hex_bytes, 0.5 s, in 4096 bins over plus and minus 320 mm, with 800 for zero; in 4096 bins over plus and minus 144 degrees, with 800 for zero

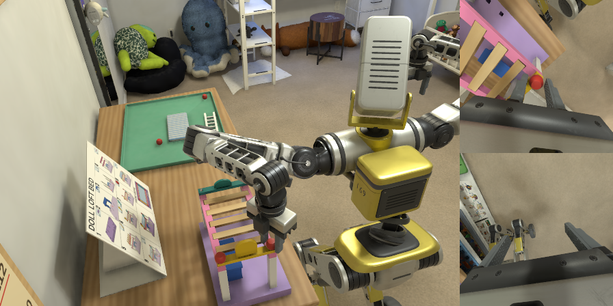R 626 693 1234, 0 100 0, 97 0 26, 110. L 47 707 575, 0 100 0, 71 0 -70, 34. Base. Camera 913, -5 60 80, 100 8 0

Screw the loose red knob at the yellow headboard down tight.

8008008008008008000008018007FD80280154EB01800800800
